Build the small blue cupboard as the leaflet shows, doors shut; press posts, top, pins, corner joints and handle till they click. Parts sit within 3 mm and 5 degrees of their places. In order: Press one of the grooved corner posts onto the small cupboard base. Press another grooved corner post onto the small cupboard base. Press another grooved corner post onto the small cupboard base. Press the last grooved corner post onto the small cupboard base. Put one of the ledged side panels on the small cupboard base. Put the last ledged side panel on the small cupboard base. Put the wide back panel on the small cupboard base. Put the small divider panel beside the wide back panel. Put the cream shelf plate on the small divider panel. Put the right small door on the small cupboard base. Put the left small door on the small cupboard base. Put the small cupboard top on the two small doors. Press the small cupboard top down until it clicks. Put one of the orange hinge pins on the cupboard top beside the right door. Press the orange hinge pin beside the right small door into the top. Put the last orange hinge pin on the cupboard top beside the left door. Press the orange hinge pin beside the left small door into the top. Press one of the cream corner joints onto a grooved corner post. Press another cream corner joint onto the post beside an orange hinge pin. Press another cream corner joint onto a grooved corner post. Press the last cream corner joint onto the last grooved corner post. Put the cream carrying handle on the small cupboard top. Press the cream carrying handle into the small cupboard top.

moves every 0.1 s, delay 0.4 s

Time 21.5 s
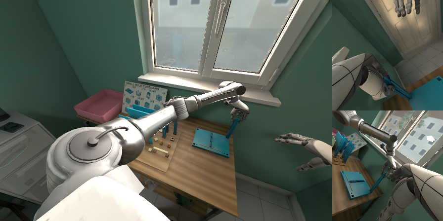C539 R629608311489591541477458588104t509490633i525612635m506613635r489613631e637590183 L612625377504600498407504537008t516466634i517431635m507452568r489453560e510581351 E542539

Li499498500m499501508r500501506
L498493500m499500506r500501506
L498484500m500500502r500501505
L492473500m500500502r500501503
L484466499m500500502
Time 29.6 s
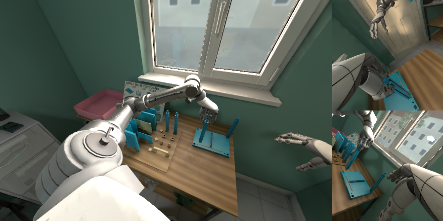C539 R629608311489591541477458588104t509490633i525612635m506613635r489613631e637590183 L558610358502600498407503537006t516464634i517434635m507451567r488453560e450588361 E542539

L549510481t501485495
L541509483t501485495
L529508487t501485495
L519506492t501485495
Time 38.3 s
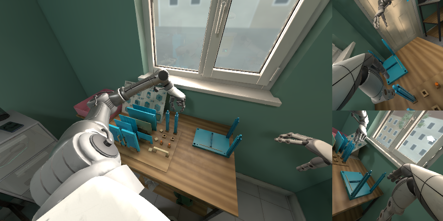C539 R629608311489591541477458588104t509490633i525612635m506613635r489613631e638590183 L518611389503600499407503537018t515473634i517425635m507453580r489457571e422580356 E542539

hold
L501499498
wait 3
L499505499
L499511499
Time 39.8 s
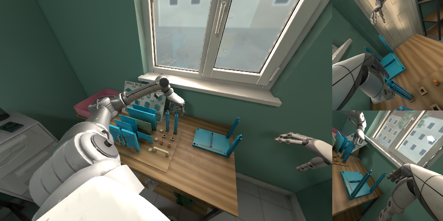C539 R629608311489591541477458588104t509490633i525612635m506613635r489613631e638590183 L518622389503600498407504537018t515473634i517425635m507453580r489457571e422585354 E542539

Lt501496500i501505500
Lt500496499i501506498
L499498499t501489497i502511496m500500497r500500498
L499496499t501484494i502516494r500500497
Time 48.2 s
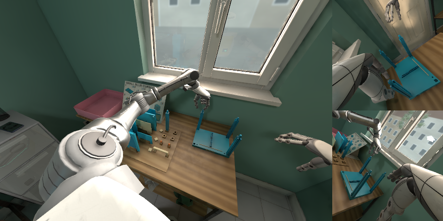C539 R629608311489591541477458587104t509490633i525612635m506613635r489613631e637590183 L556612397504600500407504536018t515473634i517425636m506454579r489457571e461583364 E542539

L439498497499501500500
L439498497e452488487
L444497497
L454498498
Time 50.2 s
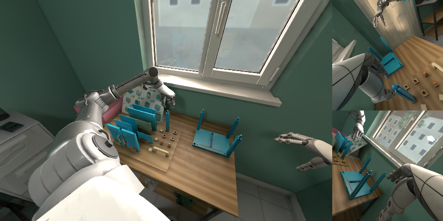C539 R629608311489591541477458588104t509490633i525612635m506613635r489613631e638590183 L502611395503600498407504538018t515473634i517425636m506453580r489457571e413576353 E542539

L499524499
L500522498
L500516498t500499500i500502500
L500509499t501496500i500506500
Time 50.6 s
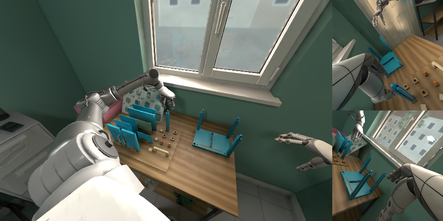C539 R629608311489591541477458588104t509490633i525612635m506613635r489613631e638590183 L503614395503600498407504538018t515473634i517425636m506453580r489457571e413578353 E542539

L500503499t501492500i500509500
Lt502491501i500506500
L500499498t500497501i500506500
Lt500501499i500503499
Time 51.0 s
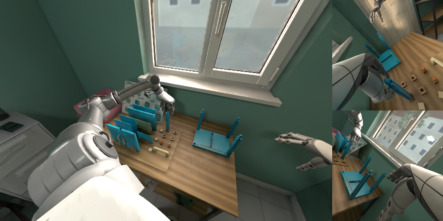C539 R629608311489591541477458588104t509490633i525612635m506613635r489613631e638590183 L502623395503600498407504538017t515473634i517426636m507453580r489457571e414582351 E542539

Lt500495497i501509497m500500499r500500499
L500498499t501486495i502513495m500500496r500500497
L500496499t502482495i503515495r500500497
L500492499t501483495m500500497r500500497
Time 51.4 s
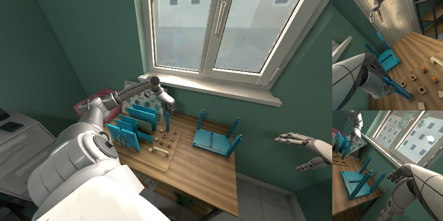C539 R629608311489591541477458588104t509490633i525612635m506613635r489613631e638590183 L502624395503600499407504538008t516467635i517433636m507453580r489457571e414582351 E542539

L500490498t501484495m500500497r500500497
L499488498t501484495m500500497r500500497
L499489499t501484495m500500497r500499497
L499492499t501485495m500500497r500499497
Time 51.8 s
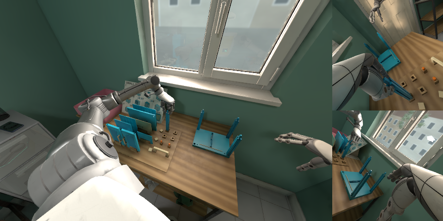C539 R629608311489591541477458588104t509490633i525612635m506613635r489613631e638590183 L503623395503600498407504538006t516466634i518435635m507453577r489457568e414582351 E542539

L500496499t501485495m500500497r500499497
Lt501485495m500500497
Lt501485495i501516494m500500497r500499498
L500498499t501485495m500499497
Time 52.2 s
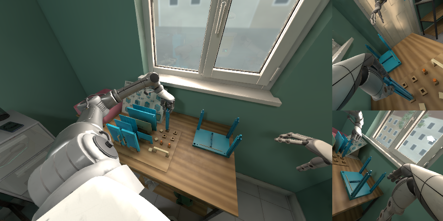C539 R629608311489591541477458588104t509490633i525612635m506613635r489613631e638590183 L502619395503600499407504537006t516466634i518435635m507452573r489456564e413580352 E542539

L501491498t502485495r500498499
L504482495t502484496i503515495
L516473487t502484495
L529469479t502484495
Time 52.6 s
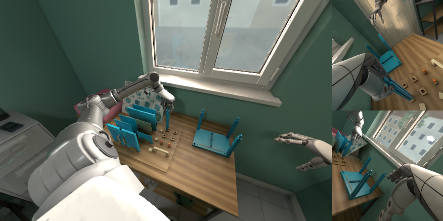C539 R629608311489591541477458588104t509490633i525612635m506613635r489613631e638590183 L503619395503600499407504538006t516466634i517435635m507452569r489455561e413580352 E542539

L540475472t502485495
L545485468
L548495466
L548501466
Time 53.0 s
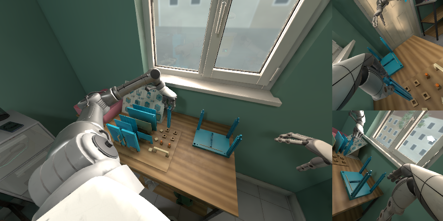C539 R629608311489591541477458588104t509490633i525612635m506613635r489613631e638590183 L507611392503600499407504537006t516465634i518435635m507451568r489453560e414578353 E542539

L547508466
L545514467
L541518470
L534519475
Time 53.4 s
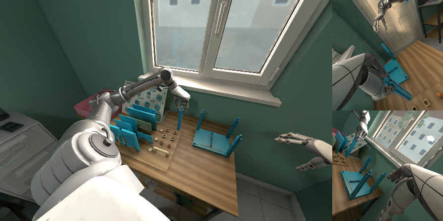C539 R629608311489591541477458588104t509490633i525612635m506613635r489613631e638590183 L525606380503600499407503537006t516465634i518435635m507451568r489453560e424579357 E542539

L524517482
L514513489
L506509494
L503507496
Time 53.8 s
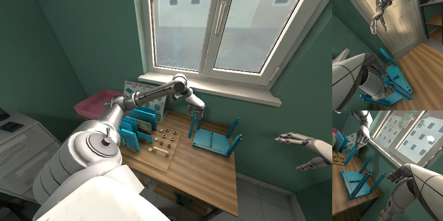C539 R629608311489591541477458588104t509490633i525612635m506613635r489613631e637590183 L543612367502600498407503538006t516465634i518435635m507451568r489453560e437586360 E542539

L501504498
L500502499
hold
hold
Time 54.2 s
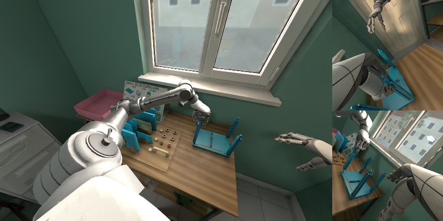C539 R629608311489591541477458588104t509490633i525612635m506613635r489613631e637590183 L549617363503600498407503538006t516465634i518435635m507451568r489453560e443591359 E542539

hold
hold
hold
L499499500
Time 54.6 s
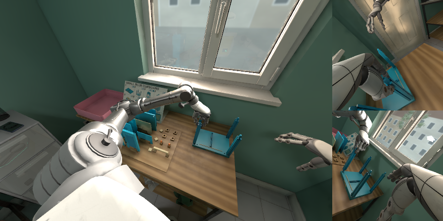C539 R629608311489591541477458588104t509490633i525612635m506613635r489613631e637590183 L549619363503600499407504538006t516465634i518435635m507451568r489453560e443592359 E542539

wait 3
L500501499500498500500
L501502499
L502503499500498500500
L502503499500498500500
L501503499
L499503499
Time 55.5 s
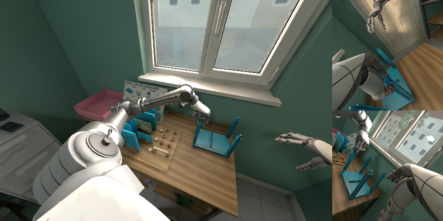C539 R629608311489591541477458588104t509490633i525612635m506613635r489613631e637590183 L549619363503600499407504537006t516465634i518435635m507451568r489453560e443592359 E542539

L499504499
L499505499
hold
L499501499
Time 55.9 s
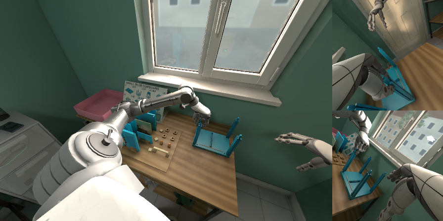C539 R629608311489591541477458588104t509490633i525612635m506613635r489613631e637590183 L550620363503600498406504534006t516465634i518435635m507451568r489453560e443593358 E542539

hold
Lt504485495
Lt504482494i502517493
L497501500500500499500t504481494i502519493
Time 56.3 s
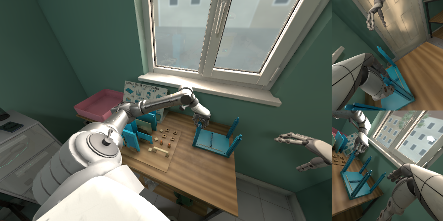C539 R629608311489591541477458588104t509490633i525612635m506613635r489613631e637590183 L550622363503600498406504534006t516465634i518435635m507451568r489453560e443594358 E542539

L496504501500501498500t504481494
L496508501499501498500t505481493
L497509500t504481493
L498511499t504481494
L499512499
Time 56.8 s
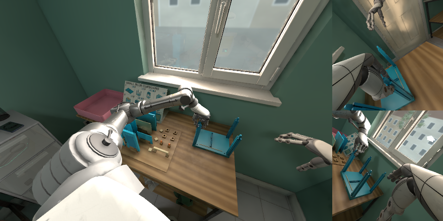C539 R629608311489591541477458588104t509490633i525612635m506613635r489613631e637590183 L550623363504600498406504534006t516465634i517435635m507451568r489453560e442594357 E542539

L499509499t502482494i504520492
L499505500t502482494
L499502500t501482494
L499499499t501482494
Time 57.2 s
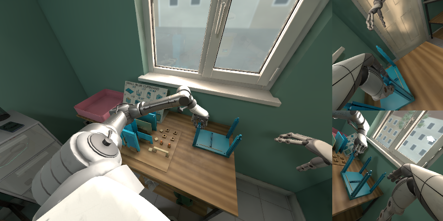C539 R629608311489591541477457587104t509490633i525612635m506613635r489613631e638590184 L550625364506600498407506535005t516464633i517435635m507451568r489453560e441596357 E542539

Lt502482494
Lt502481494
Lt502481494
Lt502481494
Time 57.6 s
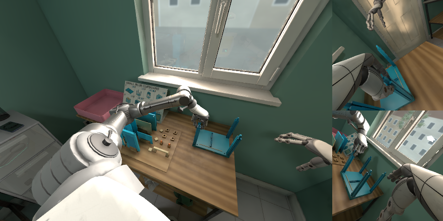C539 R629608311489591541477458588104t509490633i525612635m506613635r489613631e637590183 L549625364505600497406506535005t516465633i518435635m507451568r489453560e441595357 E542539

Lt501486496i501515495
L499499499t500495499i500505499
L499498499t500500499i501500500
Lt500501500i501500500
Li500500499
Lt500501500i500500499
Lt500502500i500497500
Lt499506500i500493500m500501504r500501503
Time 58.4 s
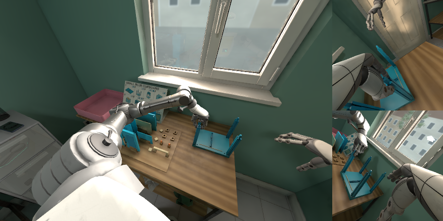C539 R629608311489591541477458588104t509490633i525612635m506613635r489613631e637590183 L549624364505600497406506535008t516466634i518434635m507451568r489453560e441595357 E542539

Lt499505500i499494500m500501506r500501506
Lm500500506r500501506
L499496499i499499500m500500507r500501506
L499489499m500500506r500502505
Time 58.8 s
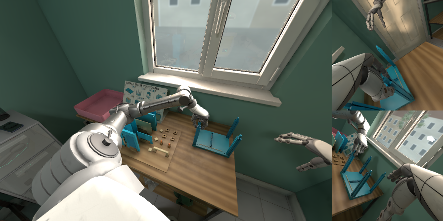C539 R629608311489591541477458588104t509490633i525612635m506613635r489613631e637590183 L549624363505600497407506535011t515469634i518431635m507451568r489453560e441595357 E542539

L499478499i499500500m500501504
L500465499m500500502r500501502
L500459500m500500501
L499465500
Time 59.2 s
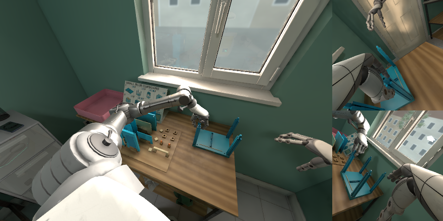C539 R629608311489591541477458588104t509490633i525612635m506613635r489613631e637590183 L549623363505600497407506535017t515473634i517426635m507452577r489455568e441595357 E542539

L499477499
hold
L499497499
hold
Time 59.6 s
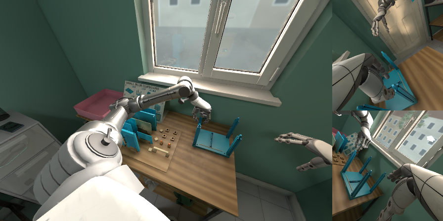C539 R629608311489591541477458588104t509490633i525612635m506613635r489613631e637590183 L549610364505600498407506535018t515473634i516426635m507453580r489457571e442589360 E542539

hold
B500498503
B500492513
B500483529
B501472546
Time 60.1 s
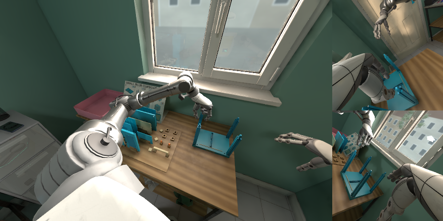C539 R629608311489591541477458588104t509490633i525612635m506613635r489613631e637590183 L549606363505600497407506535018t515473634i516426635m507453580r489457571e443586361 E542539

B502464559
B503459568
B503457571
B502458570
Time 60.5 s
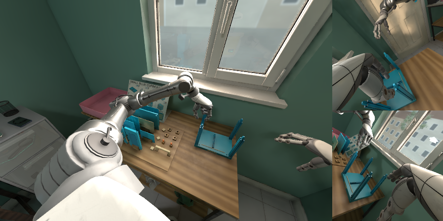C539 R629607311489591541477458588104t509490633i525612635m506613635r489613631e636590181 L549606363505600497407506535018t515473634i516426635m507453580r489457571e445586362 E542539

B502462563
B502469552
B501478536
B500489518
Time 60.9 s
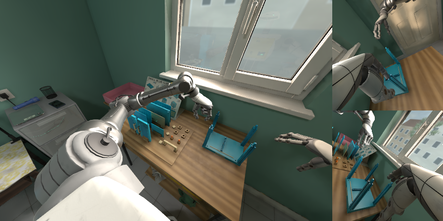C539 R629608311489591541477458588104t509490633i525612635m506613635r489613631e635590181 L549606364505600497407506535018t515473634i516426635m507453580r489457571e445586364 E542539

hold
hold
hold
hold
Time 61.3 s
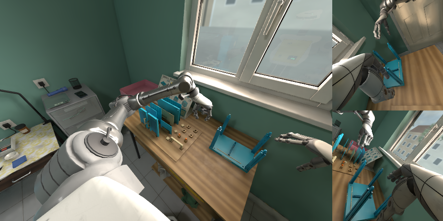C539 R629608311489591541477458588104t509490633i525612635m506613635r489613631e636590183 L549606364505600497407506535018t515473634i516426635m507453580r489457571e443586362 E542539

hold
R500499497500502500500 L499498499500497500500t500499500i500501500
R500499493500505500500 L496497501500494500500t501497501i500505501
R501499479500509500500 L488498506500489499500i500508501
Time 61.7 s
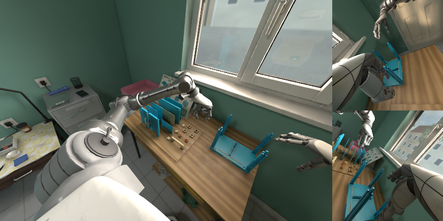C539 R629608311489591541477458588104t509490633i525612635m506613635r489613631e638590183 L549606363505600497407506535018t515473634i516426635m507453580r489457571e443586361 E542539

R503499464500512500500 L480500511501485499500t501496500i500505500
R504500453500513499500 L469503517501482499500t501495500i500504499
R505500450500512499500 L460507524501481499500t501495500
R505501452500512500500 L455509529500482499500t500498499i501505499
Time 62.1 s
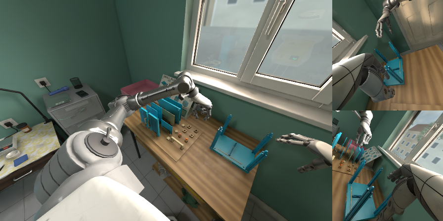C539 R629608309490591541481458589104t509490633i525612635m506613635r489613631e637590181 L548606364505600498405506530015t515471634i516428636m507453580r489457571e442586361 E542539

R505501457500512500500 L454510530500484499500t501492497i502511497m500500498r500500498
R504501469500510500500 L454510531500485499500t500499500i499500500m500500501r500499500
R502500481500507500500 L453510531501486500500t500494499i500502499m500500499r500500499
R501500492499505500500 L453509531501486500500t500490497i501507497m500500496r500500497e467495481
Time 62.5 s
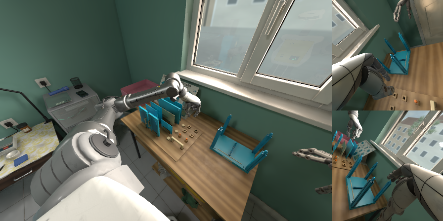C539 R632608291499591542497458590104t509490633i525612635m506613635r489613631e632592164 L535608373507600500400507505006t516466634i517434635m507453580r489457571e428586357 E542539

R500500496499503500500 L453509530501486500500t499503501i499496501m500500501r500500501
L453508530500486500500m500500502r500500502
L453507530501487500500
L453506530501486500500
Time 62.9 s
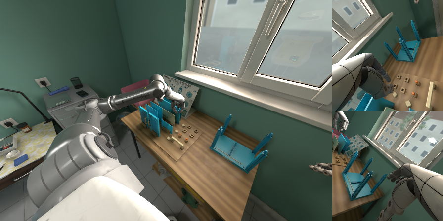C539 R634608280504590543509457590104t509490633i525612635m506613635r489613631e625593151 L517612386509600502402509484000t517460633i518440634m507453579r489456570e410583349 E542539

L453507530501485500500
L454507529500484500500
L456506528500482500500
L462505524501481500500
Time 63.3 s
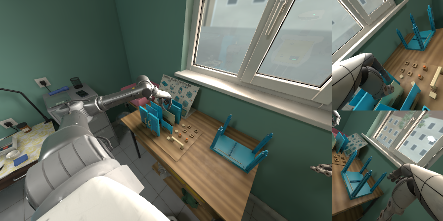C539 R634608280504591542510458590104t509490633i525612635m506613635r489613631e625594150 L497615398509600504407510465005t516464634i517435635m507453580r489456571e398580341 E542539

L470505518501482499500
L481505511501486500500
L491503505501489500500
L498502501501493500500
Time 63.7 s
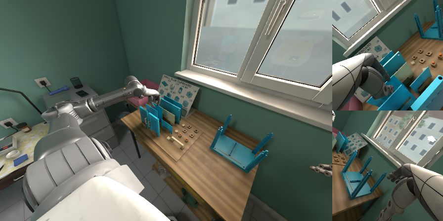C539 R634608280504591542510458590104t509490633i525612635m506613635r489613631e625594150 L479618411509599506418511444005t516465634i517435635m507453580r489456571e391579334 E542539

L499501499501496500500
L500500499
hold
L500499499
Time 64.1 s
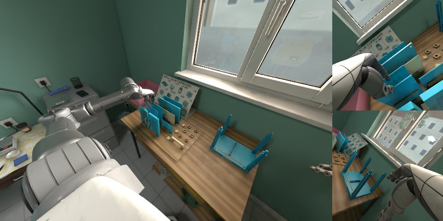C539 R634608280504591542510458590104t509490633i525612635m506613635r489613631e625594150 L472620415509599508430512430005t516465634i517435635m507453580r489456571e389582331 E542539

hold
L500500499
L499506498
L499513498499500500500
L498518499
L499517499t500498500
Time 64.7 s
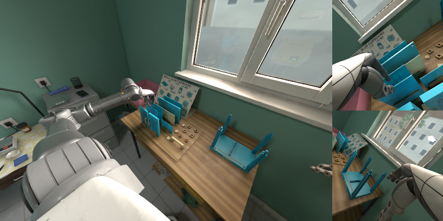C539 R634608280504591542510458590104t509490633i525612635m506613635r489613631e625594150 L472620415508599509431512428005t516465634i517435635m507453580r489456571e389583330 E542539

L499511499t501495500i500503500
L499504499t501495500
Lt501495500i501504500
Lt501496500i501504500
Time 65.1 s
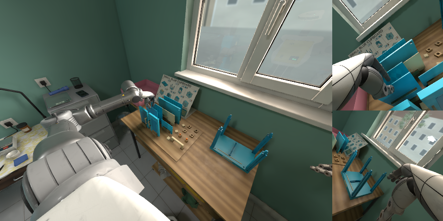C539 R634608280504591542510458590104t509490633i525612635m506613635r489613631e625594150 L471625415508599508431511428005t516465634i517435635m507453580r489456571e390585330 E542539

Lt500496500
Lt501496500i500504500
Lt500499500i500501500
Lt500492497i501509497m500500499r500500499
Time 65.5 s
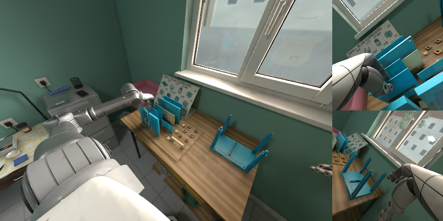C539 R634608280504591542510458590104t509490633i525612635m506613635r489613631e625594150 L471628415508599508431511428000t517460634i517438635m507453580r489456571e390587329 E542539

L500498499t502484493i503516493m500500496r500500497
L500492499t502478490i504521490
L500484499t502479491m500500497r500500497
L500476498t502479491m500500497r500500497
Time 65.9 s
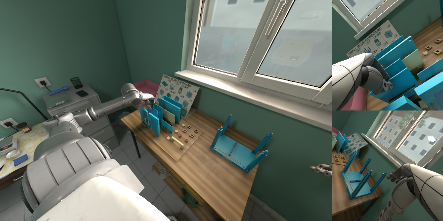C539 R634608280504591542510458590104t509490633i525612635m506613635r489613631e625594150 L471628415508599508431511428000t517457635i518440636m507453580r489456571e390587329 E542539

L500471498t502479491m500500497r500500497e499487505
L500465498500501501500t502479491m500500497r500500497e500485507
L502461498500503500500t502479491m500500497r500499497e499477509
L504454497500506500500t502479491m500500497r500499497e499470511
